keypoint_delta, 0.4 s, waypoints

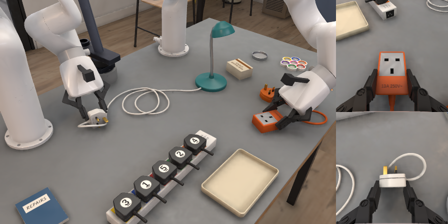R -210 554 718, 38 75 -54, -83 2 -55, 47. L 320 564 706, -72 64 -25, -33 0 94, 55. Camera 593, 1 62 79, 100 -1 0

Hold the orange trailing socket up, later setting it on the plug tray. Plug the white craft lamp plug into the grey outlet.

R500500500492500495508500505 L500500500503500491497500509
